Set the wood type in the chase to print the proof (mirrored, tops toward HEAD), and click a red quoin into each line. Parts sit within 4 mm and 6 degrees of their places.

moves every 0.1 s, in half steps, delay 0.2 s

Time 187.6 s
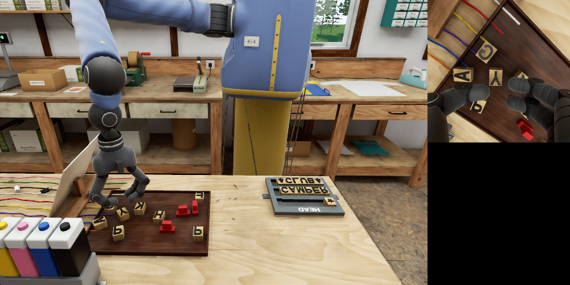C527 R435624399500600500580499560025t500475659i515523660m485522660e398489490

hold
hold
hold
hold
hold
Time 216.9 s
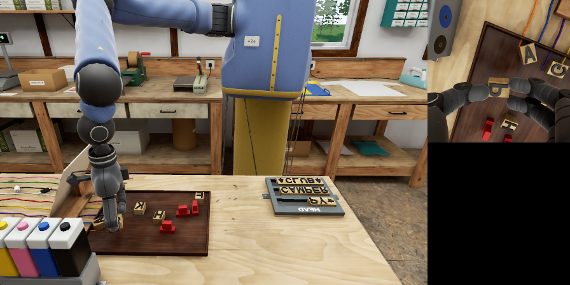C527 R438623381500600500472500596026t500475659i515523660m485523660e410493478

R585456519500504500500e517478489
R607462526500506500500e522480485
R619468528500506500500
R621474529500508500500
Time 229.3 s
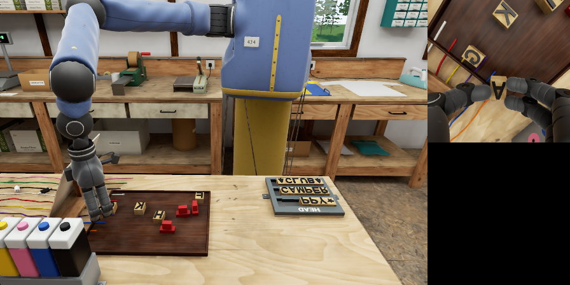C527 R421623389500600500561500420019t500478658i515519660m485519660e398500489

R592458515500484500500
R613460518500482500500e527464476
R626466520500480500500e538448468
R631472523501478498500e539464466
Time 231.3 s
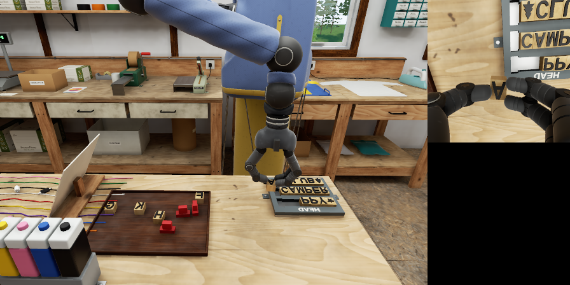C527 R548615410500600491599499489019t500478658i515519660m485519660e451487453

R561538513496490500500
R540536510496494500500
R520526504
R508516502
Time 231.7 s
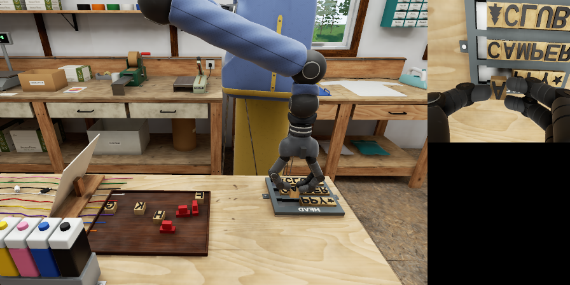C527 R563622412501599489600499498019t500478658i515519660m485519660e466493447

R504506502
hold
R502498501
hold
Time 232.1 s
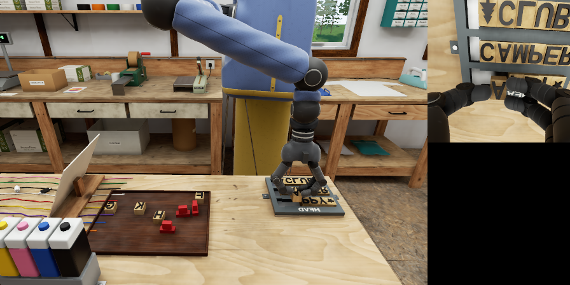C527 R566626413502599487600498499019t500478658i515519660m485519660e469496446

hold
hold
R502498501
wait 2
R502502501500498500500
R504506502
R504508502
R505508503
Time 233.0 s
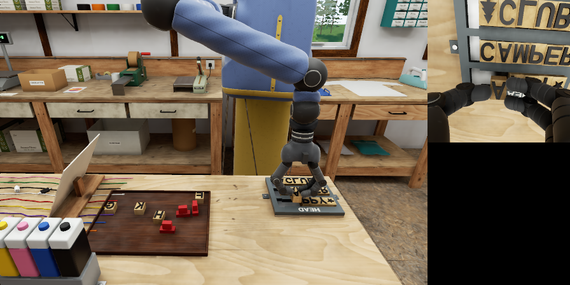C527 R566627413502599487600498499019t500478658i515519660m485519660e468497446

R504510502498500499500
R504510502
R503506504e503502499
R503502504
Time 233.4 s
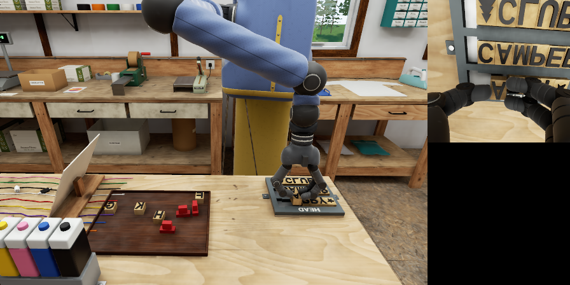C527 R566629413502599487600498499019t500478658i515519660m485519660e469499446

R503500504
R502500505
R501502503506500501500
R503502499512498499500
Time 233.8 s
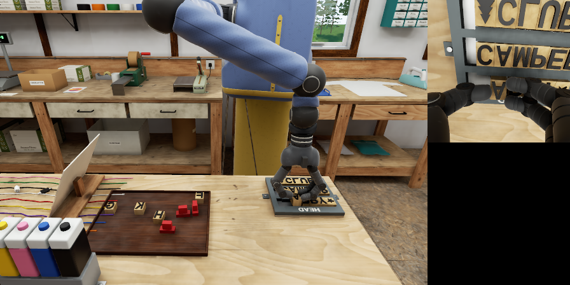C527 R566630413502599486600497500019t500478658i515519660m485519660e469498446

R504504497514498499500
R502502496513500500500
R505500498511500501500
R507498499506500501500
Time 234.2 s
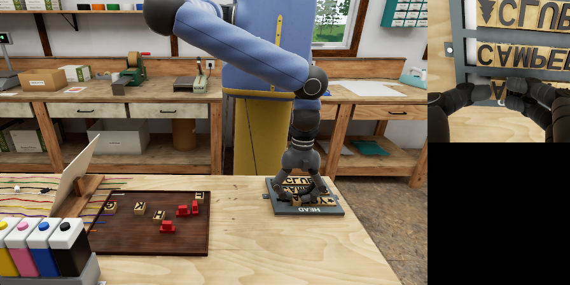C527 R566631413503600495600497500019t500478658i515519660m485519660e469500446

R507500499
R509500500
hold
Ri500496498m500497499
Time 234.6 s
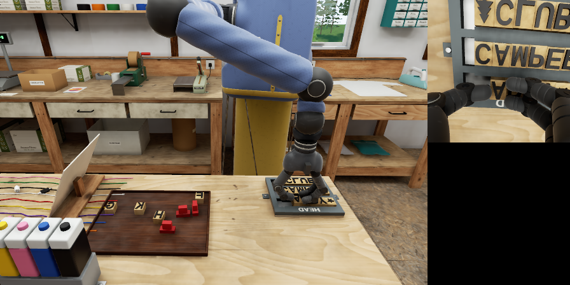C527 R567632413502600499600498500019t500478659i515519660m485519660e471501445

Rt500502499i500499500m500499500
R504498502500500500500t500499500i500501500m500501500
Rt500498500i500503500m500503500
Rt500497500
Rt500498500
Ri500502500
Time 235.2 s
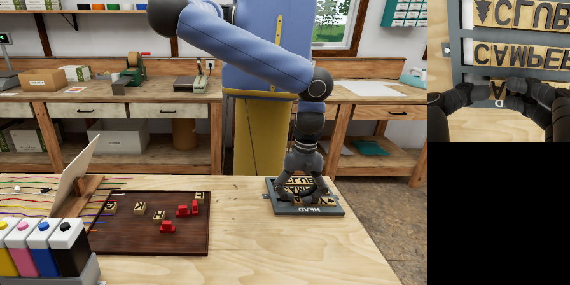C527 R568632413502600499600498500020t500477659i515519660m485520660e472501445

Rm500501500
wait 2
R500488500500496500500t500497500i500504500m500504500
R494474499500488500500
R474460497499480502500m500504500
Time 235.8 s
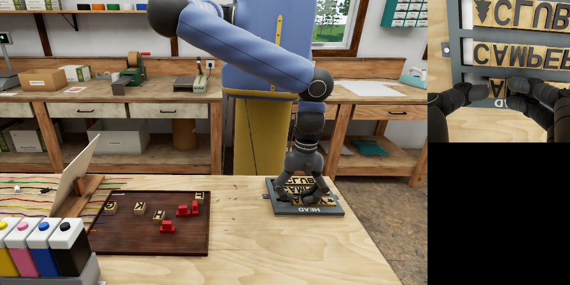C527 R568632413502600499600498500025t500475659i515522660m485522660e472501445

R453454495499474502500i500502500
R426454490502468501500e446450521
R406458485502462501500e433448527
R393462483501458503500e426450533
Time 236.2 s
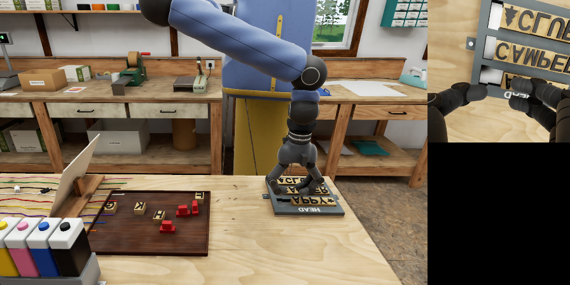C527 R560623412502600499599498517032t500472659i515526660m485526660e467494447

R388470485501456503500e427462534
R386478484501454503500e431464535
R384484483501452503500e434464537
R384488483501452503500e436470538
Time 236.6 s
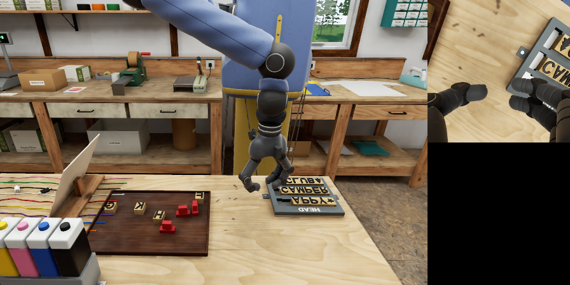C527 R536616408501600499588499547032t500472659i515527660m485527660e451483454

R385490481502452501500e439476537
R384496483502452501500e444482536
R386500484499452502500e450486534
R386504484499452502500e445502534
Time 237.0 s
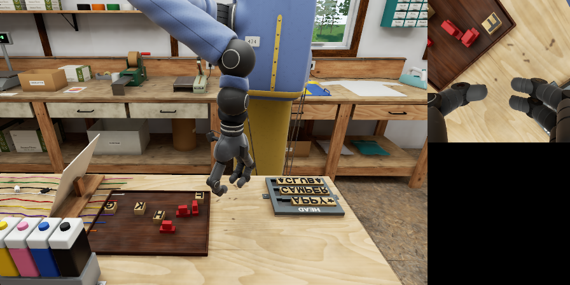C527 R514615404501600500569500572032t500472659i515527660m485527660e437476462

R385506481500454500500e434522537
R388514485500460500500e438530535
R394520486499462502500e442542532
R409522487499466502500e457536525
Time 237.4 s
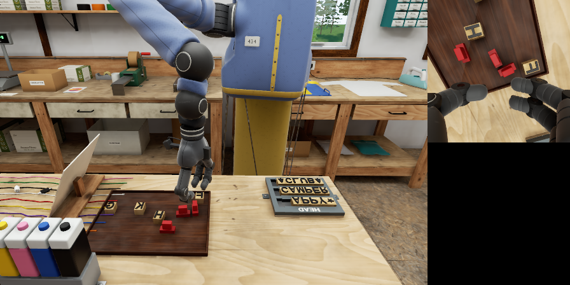C527 R485616399501600500536499593032t500472659i515527660m485527660e424476470

R423526490499470502500e474526515
R446524491499478502500e485520508
R463524496499488502500e483534507
R480520498499494502500e484542505
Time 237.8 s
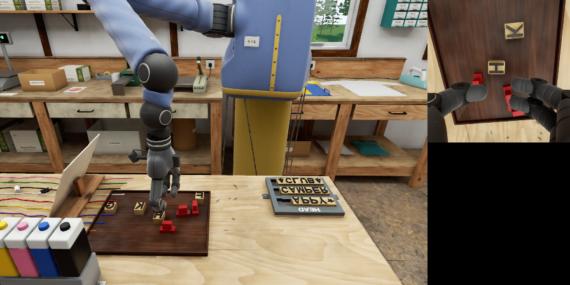C527 R466622396500600500513500599032t500472659i515527660m485527660e414481476

R491514500e490534501
R500504500e496522498
R504500502e498512499
Re501506498
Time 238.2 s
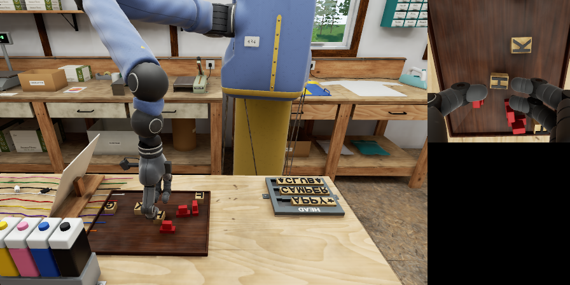C527 R462626396500600500509500600032t500472659i515527660m485527660e411488478

hold
R502496501
hold
R502502501
R503512504
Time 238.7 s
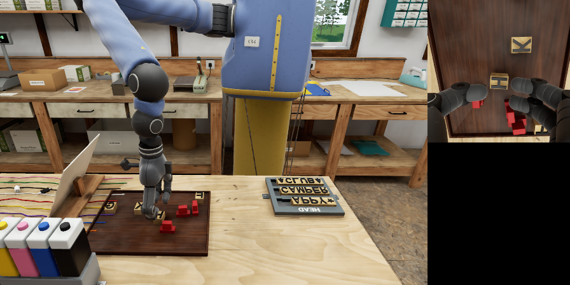C527 R462626396500600500509500600032t500472659i515527660m485527660e411488478

R503518504
R501520503
R501520503
R504516502
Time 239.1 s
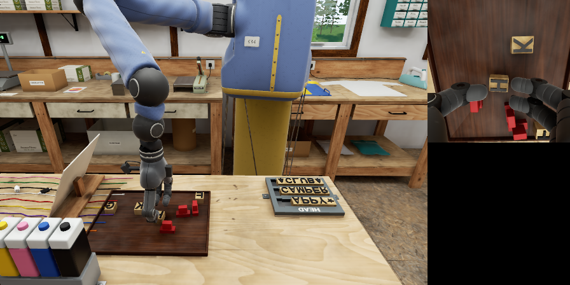C527 R462630396500600500509500600032t500472659i515527660m485527660e411490477

R504510502
R504504502
hold
R502498501
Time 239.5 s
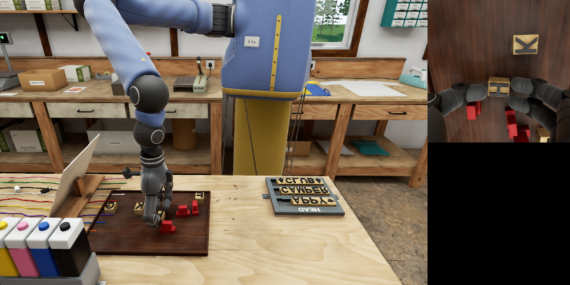C527 R462633396500600500509500600032t500472659i515527660m485527660e411493477

Rt500506500i500495500m500495500
hold
Ri500495500m500495500
Rt500499500i500499500m500499500
Rt500502498i500498499m500498499
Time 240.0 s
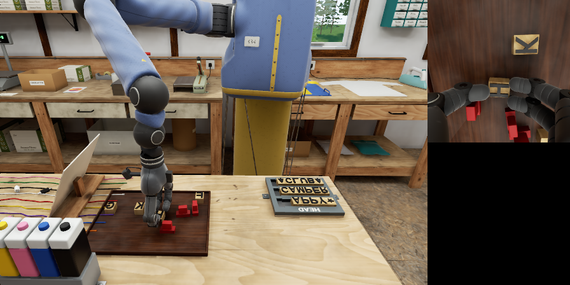C527 R462634396500600500509500600026t500475659i515524660m485524661e411493477

Rt500504497i500496498m500496498
Rt500506497m500495498
Ri500496498
R502494501t500507497i500495498
R502490501m500494498
R504482502
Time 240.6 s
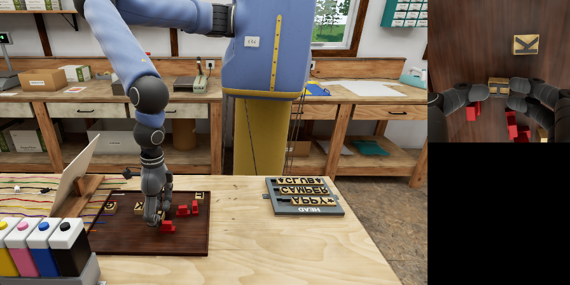C527 R462634396500600500509500600026t500475659i515523660m485523660e411493477

R504472502
R502464501
R502460501e500476504
R504468502
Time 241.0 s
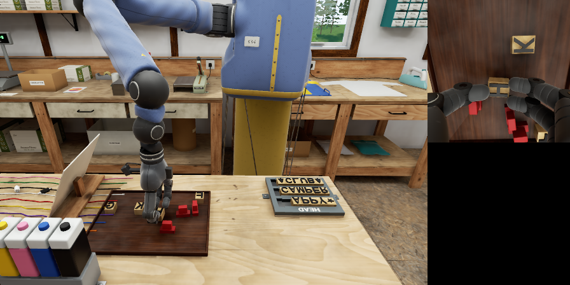C527 R462630396500600500509500600026t500475659i515523660m485523661e411491477

R502482501
R502494501
hold
hold
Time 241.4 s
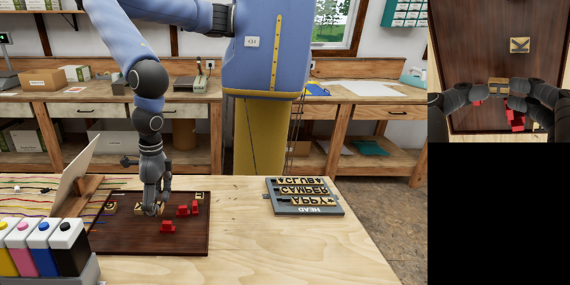C527 R462625396500600500509500600026t500475659i515523660m485523661e411487478

R509486505
R518476505
R539468507500498500500
R562466511
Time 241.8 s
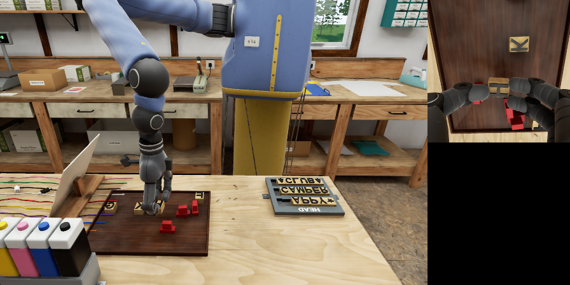C527 R462623396500600500509500600026t500475659i515523660m485523661e411486478

R588466513500498500500
R607470517500498500500
R617476520500496500500e549490463
R621482520e552490462
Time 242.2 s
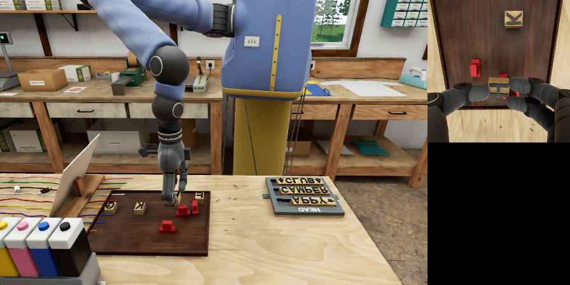C527 R477617399500600500507500600026t500475659i515523660m485523661e414483476

R625488522498496499500e556500460
R622494523496496498500e552508462
R622496523494498499500e554508463
R623500521494498499500e559510462
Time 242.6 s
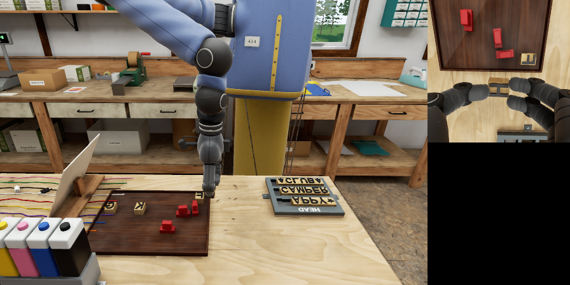C527 R503614403500600499505501600026t500475659i515523660m485523661e426481468

R623504521494496499500e565516460
R622510523494496499500e569518460
R618516521492498498500e571524461
R612520520492498498500e572526464
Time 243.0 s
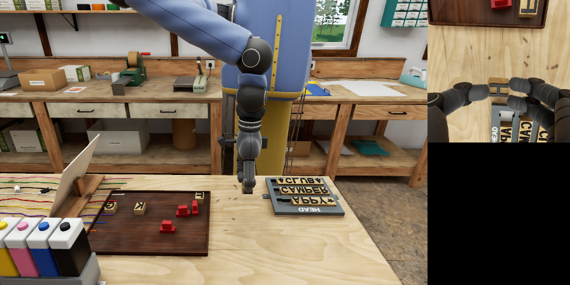C527 R529615407501600494503506600026t500475659i515523660m485523661e440482459

R597524518e564528469
R582526517496498498500e557530474
R560528512496498498500e544528481
R541528508
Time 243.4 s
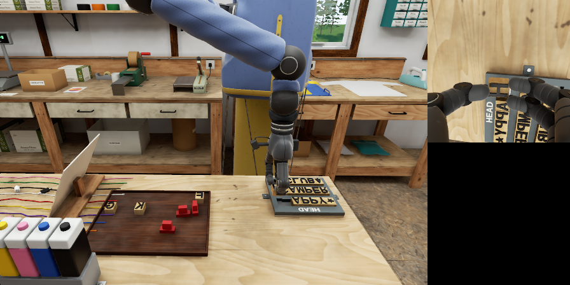C527 R551620411501599490502510599026t500475659i515523660m485523661e456487451

R524522506498500499500
R510514503
R504506502
hold
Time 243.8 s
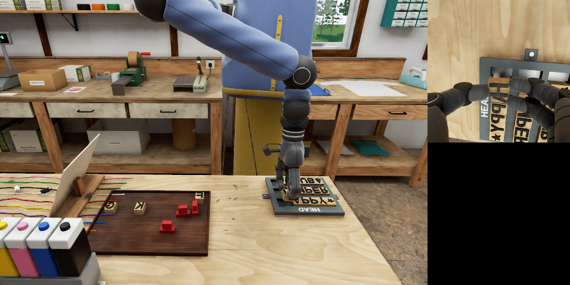C527 R559626413502599488501512599026t500475659i515523660m485523661e464491448

hold
R504498502
R504502500499500502500
R506506501500500504500
R505508503
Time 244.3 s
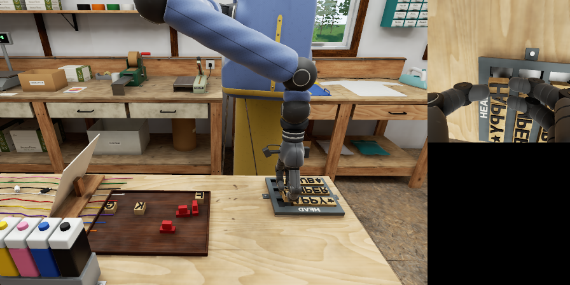C527 R559626413502599488501512599026t500475659i515523660m485523661e464492448

R504510502
R501510503499500502500
R501508503
hold
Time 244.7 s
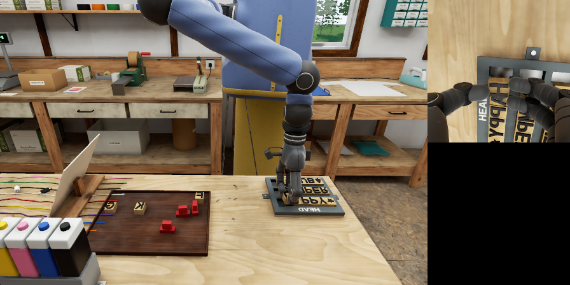C527 R560629413500599488501512599026t500475659i515523660m485523661e466494447

R503500504
R503500506
R503502504504500500500
R503502499511500501500
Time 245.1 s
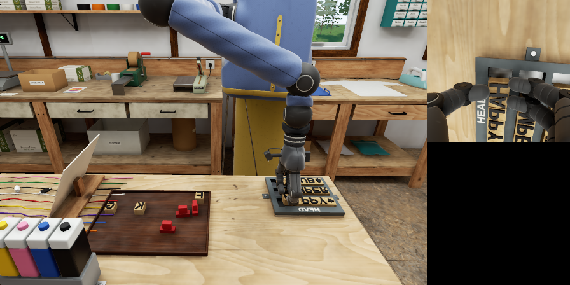C527 R560630413500599488501512599026t500475659i515523660m485523661e467494447

R501504498515500501500
R502506496513500500500
R504506497512500499500
R507504499
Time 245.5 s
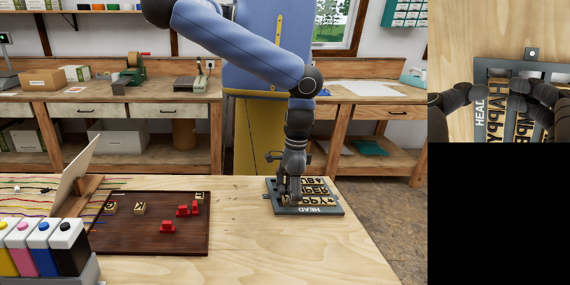C527 R560631413499600496501504600026t500475659i515523660m485523661e468496446

R509502500
R511500501
R506500501500500500500
R506500501t500506497i500496498m500495498
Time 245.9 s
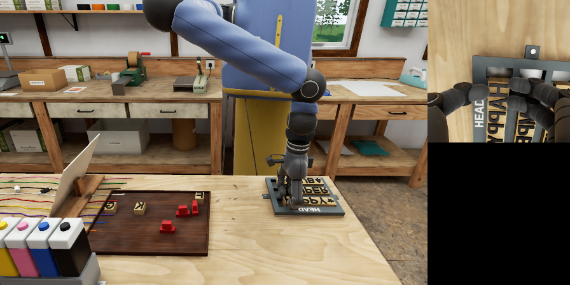C527 R561632413500600500501500600026t500475659i515523660m485523661e470497446

Rt500503499i500498499m500498499
Rt500499500i500501500m500501500
Rt500498500i500502500m500502500
Rt500496500i500504500m500504500
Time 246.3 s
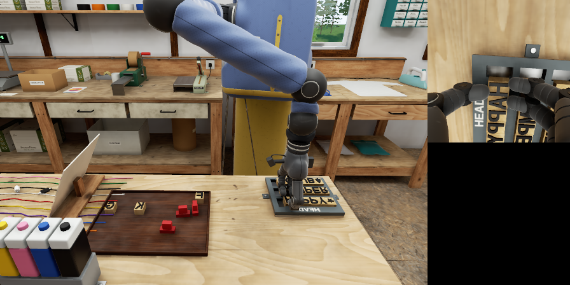C527 R561632413500600500501500600026t500475659i515523660m485523660e470498446

Rt500497500i500503500
hold
hold
hold
